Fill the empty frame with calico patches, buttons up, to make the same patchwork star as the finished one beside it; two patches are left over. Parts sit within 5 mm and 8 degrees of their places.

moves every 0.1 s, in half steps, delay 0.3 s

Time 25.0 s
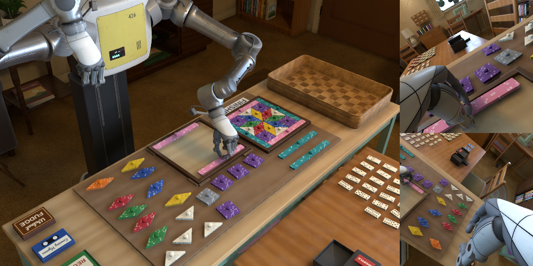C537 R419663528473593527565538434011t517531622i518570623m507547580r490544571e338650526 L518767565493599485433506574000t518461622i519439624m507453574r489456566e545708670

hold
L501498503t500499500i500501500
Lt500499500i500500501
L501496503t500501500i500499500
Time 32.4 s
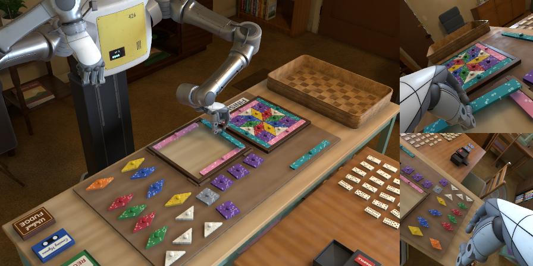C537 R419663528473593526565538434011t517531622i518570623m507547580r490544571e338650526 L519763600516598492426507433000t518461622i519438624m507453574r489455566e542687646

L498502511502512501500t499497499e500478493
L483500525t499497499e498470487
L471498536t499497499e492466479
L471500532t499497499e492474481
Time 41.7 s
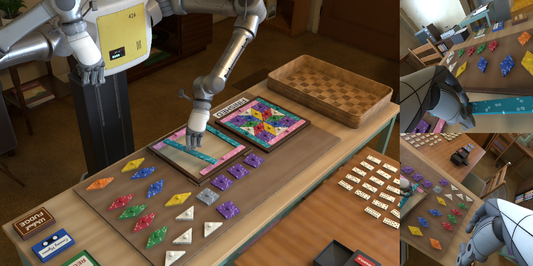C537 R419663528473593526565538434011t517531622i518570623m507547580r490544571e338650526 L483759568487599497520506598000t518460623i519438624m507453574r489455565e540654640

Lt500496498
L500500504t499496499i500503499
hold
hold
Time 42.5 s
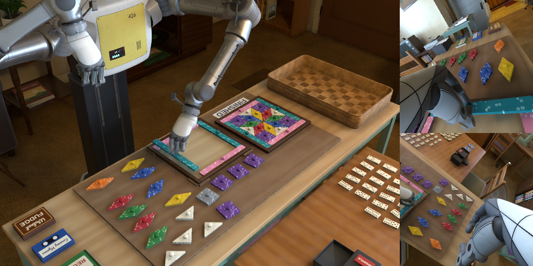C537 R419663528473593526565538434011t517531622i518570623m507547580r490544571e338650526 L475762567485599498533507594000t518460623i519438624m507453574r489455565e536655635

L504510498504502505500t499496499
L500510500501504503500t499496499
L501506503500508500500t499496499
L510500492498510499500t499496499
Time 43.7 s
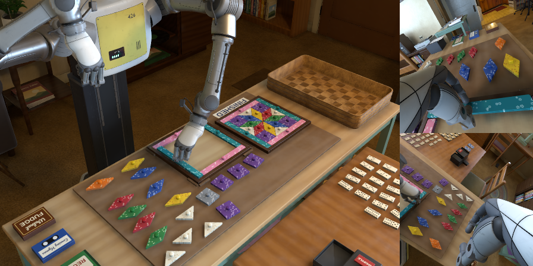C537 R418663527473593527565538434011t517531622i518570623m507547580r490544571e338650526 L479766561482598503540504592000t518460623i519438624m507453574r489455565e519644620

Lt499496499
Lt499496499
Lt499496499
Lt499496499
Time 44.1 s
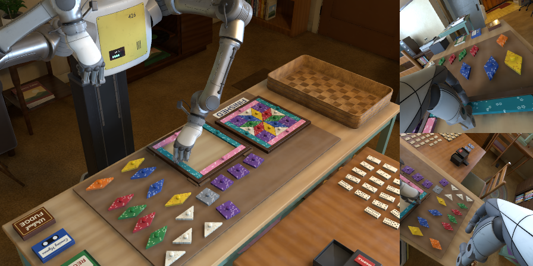C537 R419663528473593526565538434011t517531622i518570623m507547580r490544571e338650526 L479767561486599499537507593000t518460622i519438624m507453574r489455565e527651625

Lt499498499i500501499
L499498502t500500499i500499500
Lt500501500
L499496502
L501490503t500501500i500498500
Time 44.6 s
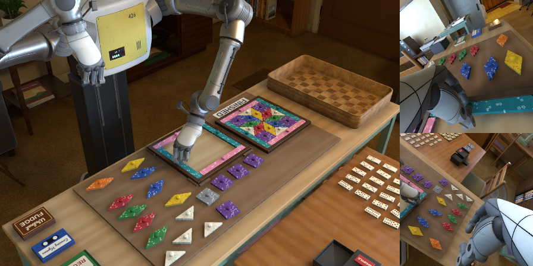C537 R419663528473593526565538434011t517531622i518570623m507547580r490544571e338650526 L479767561485599499537507593000t518460623i519439624m507453574r489455565e527651625

L502476501500498500500t500502500
L512472496500494500500t499505500i499495500m500500501r500500501
L528478484500486500500t499507500i499493500m500500502r500501503
L549488473501478498500m500500505r500501504
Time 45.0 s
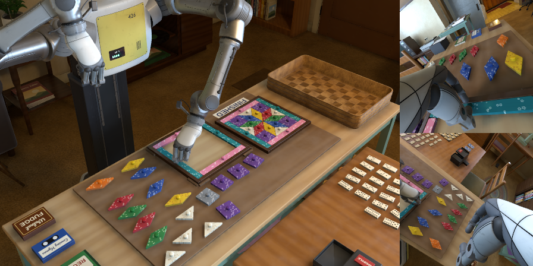C537 R419663528473593527565538434011t517531622i518570623m507547580r490544571e338650526 L479767561485599499537507593000t518461622i519437624m507453574r489455565e527650625

L567494463499472497500m500500502r500501504
L572496457499468497500m500500503
L576498455500466496500m500500502r500500502
L576498455500466496500
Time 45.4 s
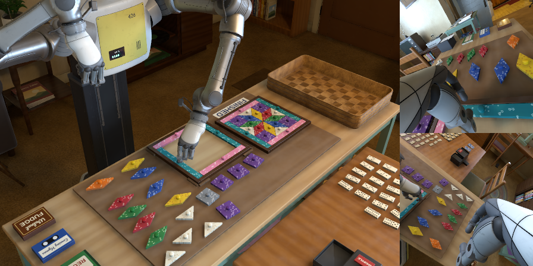C537 R419663528473593526565538434011t517531622i518570623m507547580r490544571e338650526 L486762556486599498526506596010t517468622i518430624m507453577r489456569e526645625

L573498456500466496500
L572498457500466496500i500501500
L572498457500466496500
L559504463499468497500
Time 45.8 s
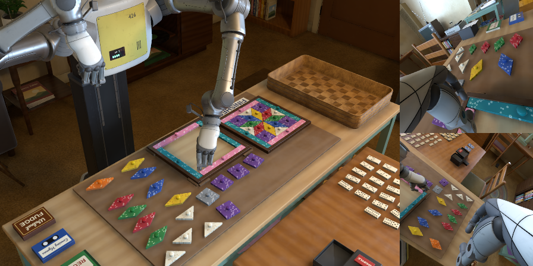C537 R419663528473593526565538434011t517531622i518570623m507547580r490544571e338650526 L501763546489599495503505600011t517469622i518429624m507453580r489456571e521645622

L542514474499474497500
L524520487499482497500
hold
hold
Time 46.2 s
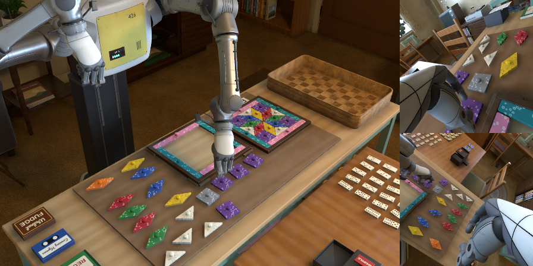C537 R418663528473593526565538434011t517531622i518570623m507547580r490544571e338650526 L514763538492599494483504598011t517469622i518430624m507453580r489456571e512644615

hold
hold
hold
L499500506
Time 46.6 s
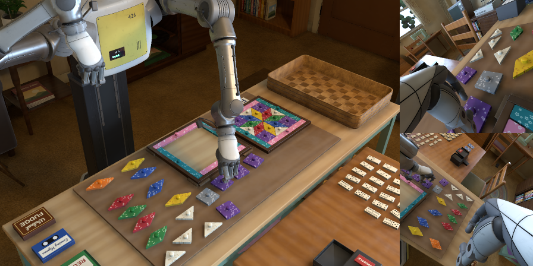C537 R419663528473593526565538434011t517531622i518570623m507547580r490544571e338650526 L517766535493600493475505597011t517469622i518430624m507453580r489456571e511647613

L498500511
hold
hold
L496500507500500500500
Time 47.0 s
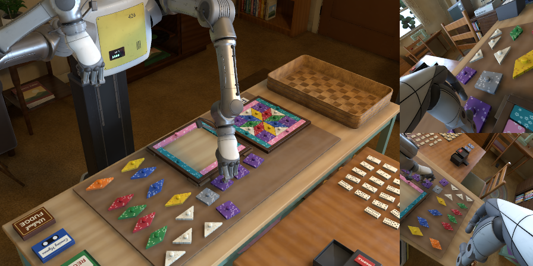C537 R418663528473593527565538434011t517531622i518570623m507547580r490544571e338650526 L517766535493600493475505597011t517469622i518430624m507453580r489456571e511647613

hold
L497500505t500498500i500502500
L497510505500498500500t501495500i501505500
L498520508i501505500
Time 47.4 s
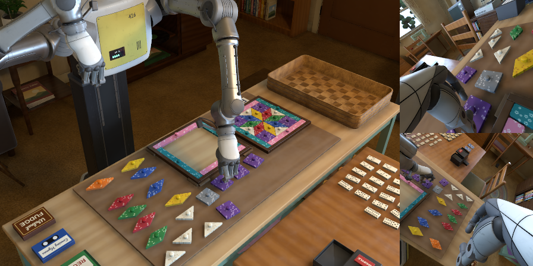C537 R419663528473593526565538434011t517531622i518570623m507547580r490544571e338650526 L517766536493600493475505597011t517469622i518430624m507453580r489456571e513647614

L498520508t501495500i501505500
L499512506500500500500t501495500i500505500
Lt501495500i500505500
L497500505t500498500i500505500
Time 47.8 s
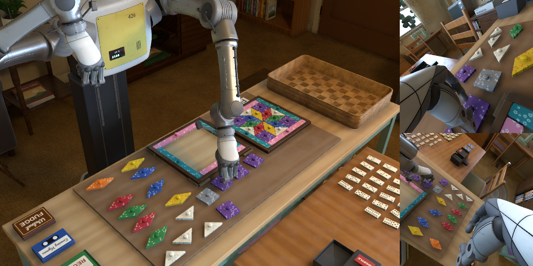C537 R418663528473593527565538434011t517531622i518570623m507547580r490544571e338650526 L517768536493600494474504597005t517465622i519434624m507453580r489456571e513649614

Lt500498499i500503498r500500499
Lt500497499m500500497r500500497
hold
Lt500497499m500500497r500500497
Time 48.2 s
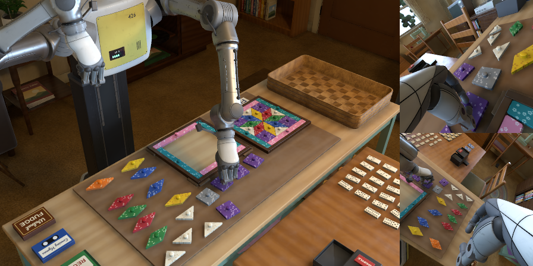C537 R418663528473593526565538434011t517531622i518570623m507547580r490544571e338650526 L517769536493600494474504597000t518461623i519438625m507453580r489456571e513651614

Lt500497499m500500497r500499497
L497498505
L497488505
L499474506
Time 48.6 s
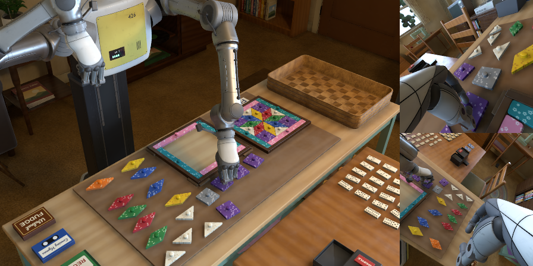C537 R419663528473593526565538434011t517531622i518570623m507547580r490544571e338650526 L517769536493600494474504597000t518461622i519439623m507453576r489456568e513651614

L498460508
L492456514
L478466529
L465476547499502502500
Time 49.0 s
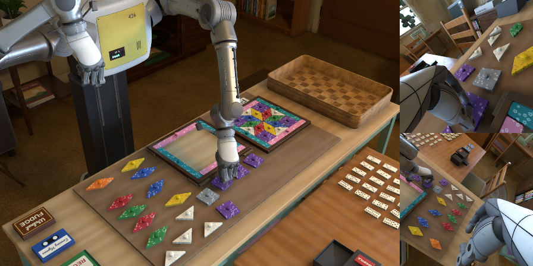C537 R419663527473593527565538434011t517531622i518570623m507547580r490544571e338650526 L517767536493600494474504597000t518461622i519438623m507453574r489455566e511648613

L449488565497506505500
L434494575497508505500
L429498576497508505500
L434498570497506505500
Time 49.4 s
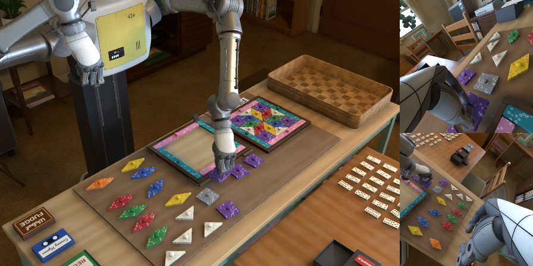C537 R418663527474593527565537434011t517531622i518570623m507547580r490544571e338650526 L513760540493600494474504597000t518461622i519438623m507453574r489455566e521644622

L451508554498506503500
L468518537498504503500
L483516520
hold
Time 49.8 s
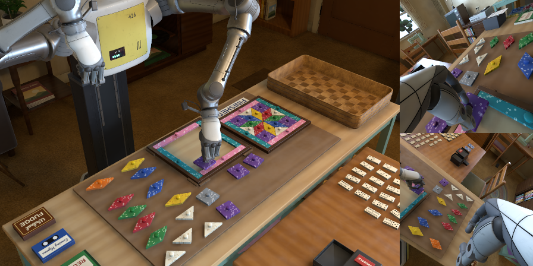C537 R418663528474593527565537434011t517531622i518570623m507547580r490544571e338650526 L499759556489599491480506598000t518461622i519438623m507453574r489455566e537652636

hold
hold
hold
hold
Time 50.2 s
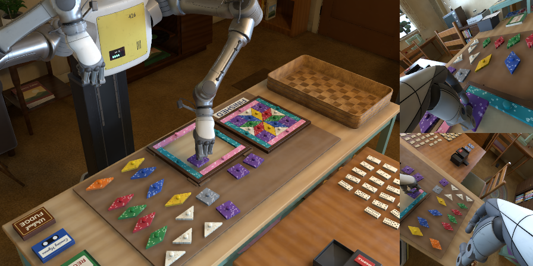C537 R419663528473593527565538434011t517531622i518570623m507547580r490544571e338650526 L496762559488599491481507598000t518461622i519438623m507453574r489455566e539655638

L502500501
hold
L502498501
hold
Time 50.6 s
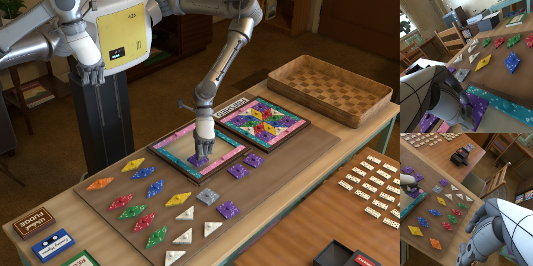C537 R419663528473593526565538434011t517531622i518570623m507547580r490544571e338650526 L496762559488599491481507598000t518461622i519438623m507453574r489455566e538655638

hold
hold
L499508502501504498500
L498518503502506497500
L498524503
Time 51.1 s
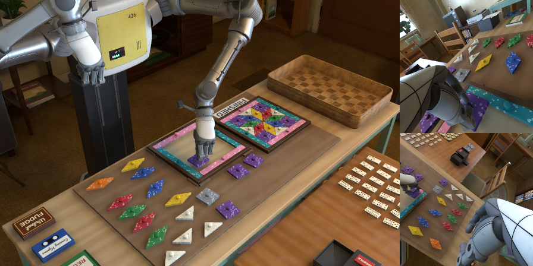C537 R419663528473593527565538434011t517531622i518570623m507547580r490544571e338650526 L496762559488599491481507598000t518461622i519438623m507453574r489455566e538655637

L499522502
L499514497
L501508494
hold
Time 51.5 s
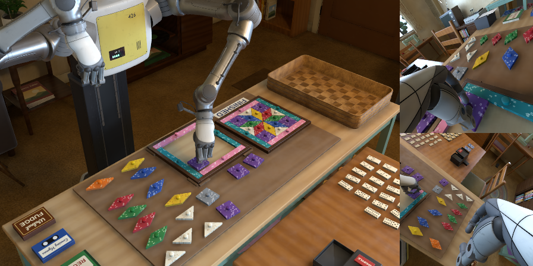C537 R418663527473593527565538434011t517531622i518570623m507547580r490544571e338650526 L496766559489599492484506598000t518461622i519438623m507453574r489455566e538656636

L500500500t499497499i500502500m499499499
hold
hold
Lt500498499i500501499
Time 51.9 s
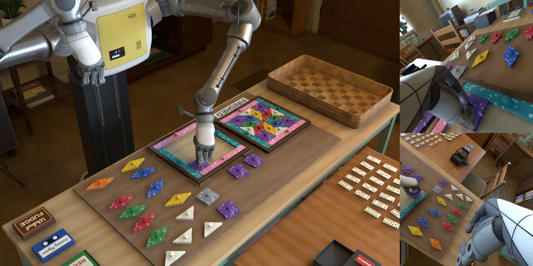C537 R418663528473593526565538434011t517531622i518570623m507547580r490544571e338650526 L496768557489599492483506598000t518461622i519439624m507453574r489455566e537658635

L499498502t500500499i500500499m501501501
Lt500501500i500499500
L501494503
L503482502t500501500i500498500
L508472502t499503500i499496500m499500501r500500501
L524472498500496500500t499506500i499493500m499500502r500501503
L545480495501494498500i499494500r500501504e494468499
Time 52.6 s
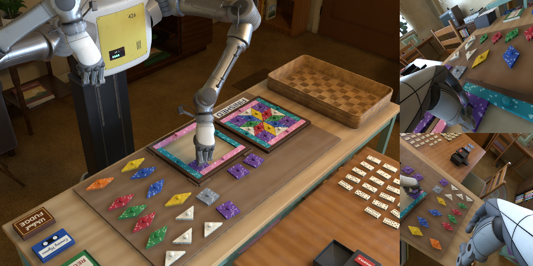C537 R419663528473593527565538434011t517531622i518570623m507547580r490544571e338650526 L497767557489599492483506598000t518462622i519438624m508453574r489455566e537657635

L568490492501490498500m500500502r500501504e496476500
L582494488501490498500t500502500m500500502e493478496
L589498488501488498500m500500502e489480491
L589498488501488498500m500500502
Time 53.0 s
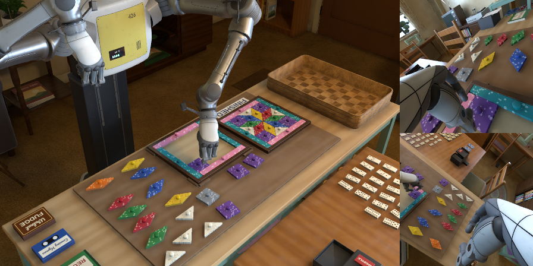C537 R418663528473593526565537434011t517531622i518570623m507547580r490544571e338650526 L501763556490599492481506598008t517467622i518432623m507453576r489456569e537653636

L583500489502488497500m500500502
L577500488502488497500
L559510491501490498500
L540520496499492497500m500499501
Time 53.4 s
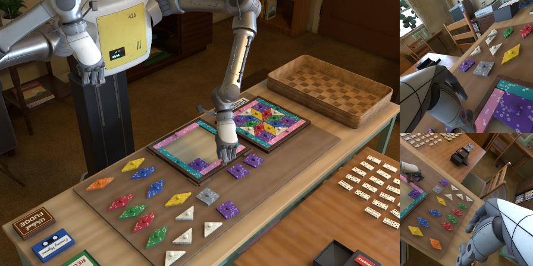C537 R419663528473593526565538434011t517531622i518570623m507547580r490544571e338650526 L521763553492599493473505596010t517469622i518430623m507454579r489457571e534647634

L521518501
hold
L500498504500500500500
hold
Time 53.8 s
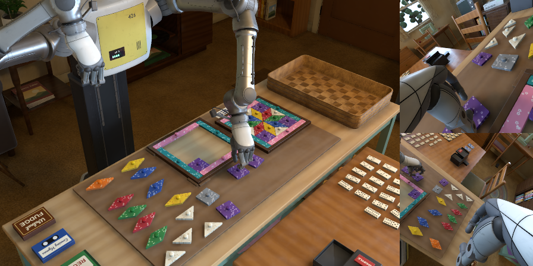C537 R418663527473593526565537434011t517531622i518570623m507547580r490544571e338650526 L531765551493600493467504594010t517469622i518430623m507453580r489457571e532648631

hold
L498500503
hold
hold
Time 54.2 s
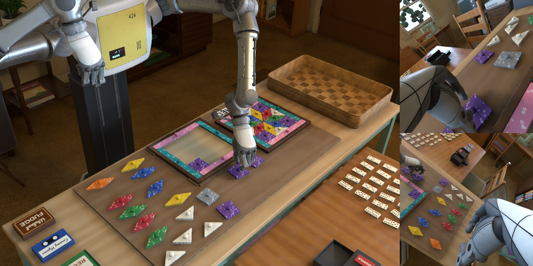C537 R419663528473593526565538434011t517531622i518570623m507547580r490544571e338650526 L532766551494600493467504594011t517469622i518430623m507453580r489457571e532649631

L497500505
hold
hold
hold
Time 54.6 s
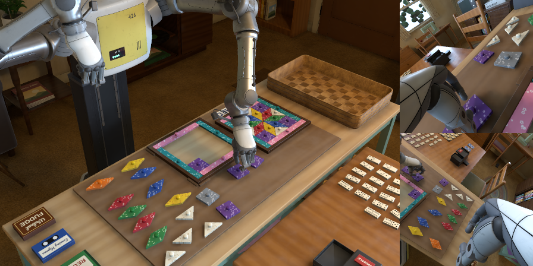C537 R419663528473593527565538434011t517531622i518570623m507547580r490544571e338650526 L532766551494600493467504594011t517469622i518430623m507453580r489457571e532649631

L500510504t500497500i500503500
L500518504t501495500i501504500
L500518504i501505500
L501510503t501495500i501505500
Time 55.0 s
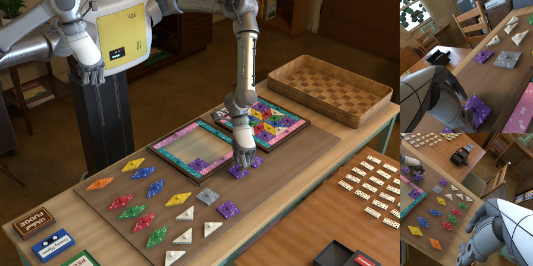C537 R419663528473593526565538434011t517531622i518570623m507547580r490544571e338650526 L532766551494600493467504594011t517469622i518430623m507453580r489457571e532649631

Lt501495500i500505500
Li500505500
Lt500500501i500502500
L498500503t500498499i500503498m500500499r500500499
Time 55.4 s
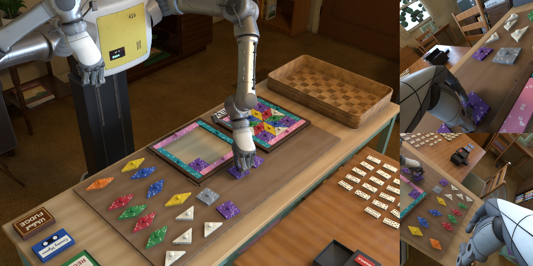C537 R419663528473593527565538434011t517531622i518570623m507547580r490544571e338650526 L532770551494600493467504594002t517463622i519436624m507453580r489457571e533652631

Lm500500497r500499497
Lt500496499i500503499m500500496r500500497
L500500504r500500497
L500498504t500496499m500500497r500499497
L500488504t500496499
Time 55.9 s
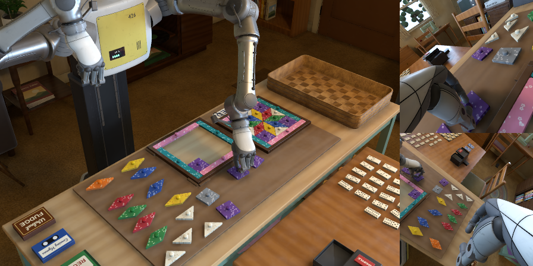C537 R419663528473593526565538434011t517531622i518570623m507547580r490544571e338650526 L532769551494600493467504594000t518461622i519438623m507453578r489456569e533653631

L500476504m500500498
L499462506
L496456511
L488462532499498502500
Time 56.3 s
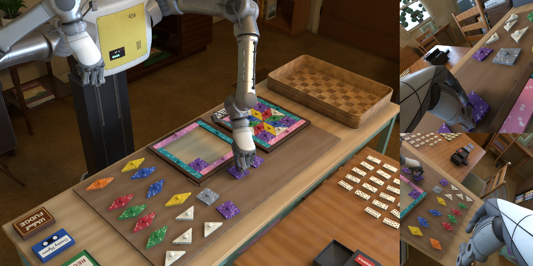C537 R419663527473593527565538434011t517531622i518570623m507547580r490544571e338650526 L532767551494600493466504594000t518460622i519438624m507453575r489455566e533650632

L480474556499494502500
L473488587498492503500e561512588
L467496606498492503500e561520597
L465498609495492504500e553526597
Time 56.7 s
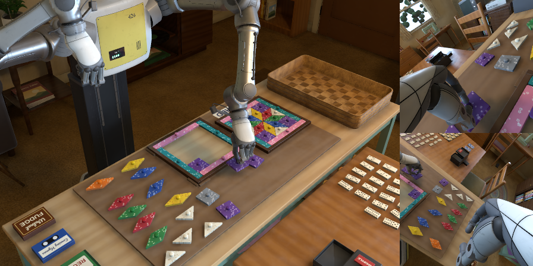C537 R418663527474593527565538434011t517531622i518570623m507547580r490544571e338650526 L530760556493599492465505593000t518460622i519438624m507453574r489455566e538646639

L465500600495492504500
L473510580498494503500
L481518554499494502500
L491516527
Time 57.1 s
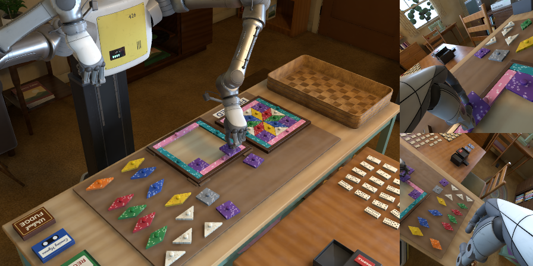C537 R419663528473593527565538434011t517531622i518570623m507547580r490544571e338650526 L524759577492599489459507591000t518460622i519438624m507453574r489455566e549650659

hold
hold
hold
L500508504501502498500
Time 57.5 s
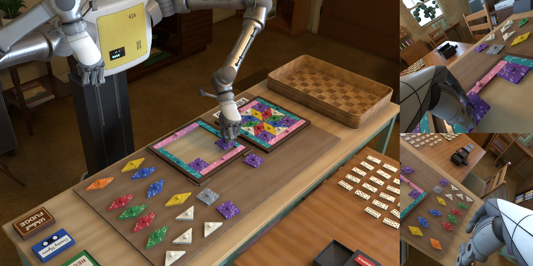C537 R419663528473593527565538434011t517531622i518570623m507547580r490544571e338650526 L522762583491599488456507590000t518460622i519438624m507453574r489455566e552655665

L500518504500502496500
L498524503500502496500
L499520502
L505514503
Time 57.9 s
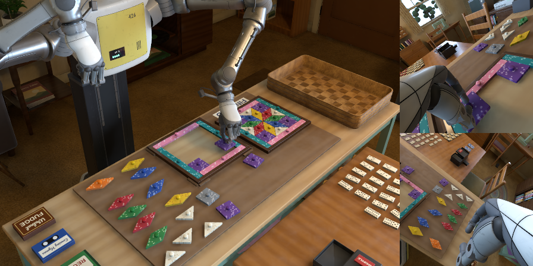C537 R418663528473593526565538434011t517531622i518570623m507547580r490544571e338650526 L522763584492599489457507590000t518460622i519438624m507453574r489455566e552655665

L510510503
L508504502
hold
hold
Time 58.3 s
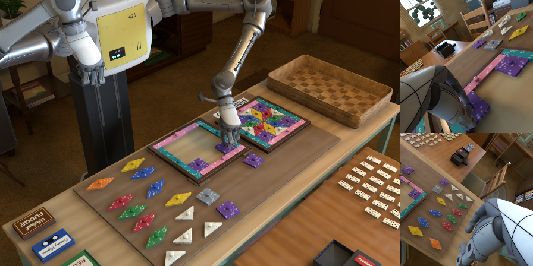C537 R419663528473593527565538434011t517531622i518570623m507547580r490544571e338650526 L522767584493599489458507590000t518460622i519438624m507453574r489455566e552659664

Lt499498499
L501498503t500499500i500501500
Lt500501500i500499500
L501494503
L502484501t500501500i500498500
L507472497500498500500t499503500i499497500m500500502r500501502
L523474486500494500500t499506500i499494500m500501503r500501504
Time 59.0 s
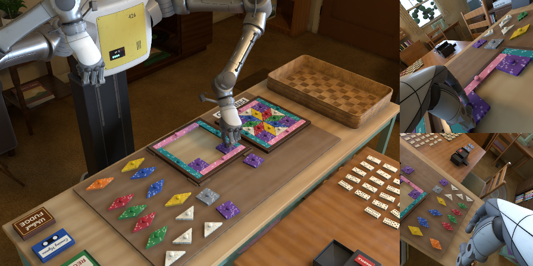C537 R419663528473593527565538434011t517531622i518570623m507547580r490544571e338650526 L523768584493599489458507590000t518461622i519438624m507453574r489455566e552659664

L543482472502488501500t499507500i499494500m500501504r500501504
L561490457503484499500m500500502r500500503e484480460
L573494448503480499500m500500502r500500502
L577498446503478499500m500499502
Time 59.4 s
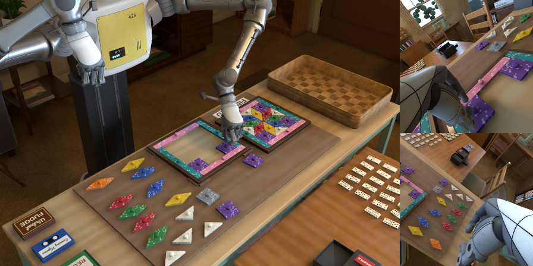C537 R418663528473593526565537434011t517531622i518570623m507547580r490544571e338650526 L526763581494599489455507589005t517465622i518433624m507453576r489456568e551654663

L572500450503478499500
L555508463503482499500
L537520478501486498500
L518518490501492498500
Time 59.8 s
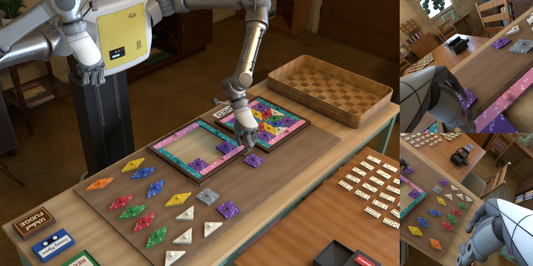C537 R419663527473593526565538434011t517531622i518570623m507547580r490544571e338650526 L541763571495599491443505582011t517468623i518430624m507453579r489456571e547652654

hold
hold
hold
hold
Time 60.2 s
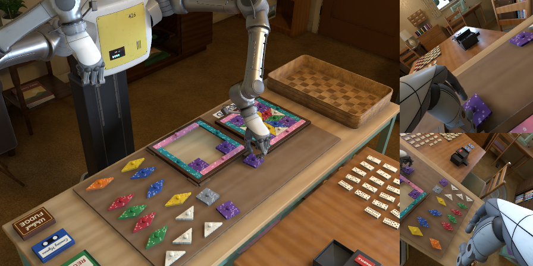C537 R419663528473593526565538434011t517531622i518570623m507547580r490544571e338649526 L548766566496600492436504577011t517469623i518430624m507453579r489456571e546655650

hold
L501498503
L501496503
hold
hold
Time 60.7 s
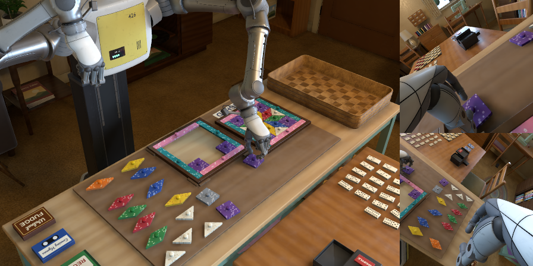C537 R419663528473593527565538434011t517531622i518570623m507547580r490544571e338650526 L548766566496600492436504577011t517469623i518430624m507453579r489456571e546655650

hold
L501510503t501496500i501504500
L500520504497500501500t501494500i501505500
L500520504i501505500
L500512504t501494500i500505500
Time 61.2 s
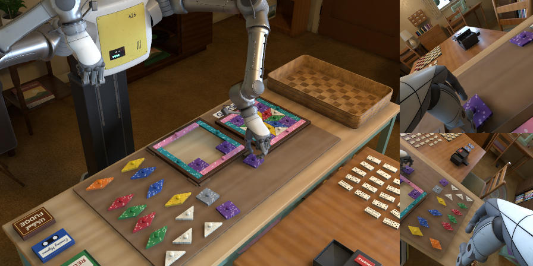C537 R419663528473593526565538434011t517531622i518570623m507547580r490544571e338650526 L548766566497600492436504577010t517468623i518431624m507453579r489456571e546655650

L499504502t501494500i500505500
Lt500499500i500505500
Lt500498499i500502499
Lt500497498i501503497m500500498r500500498
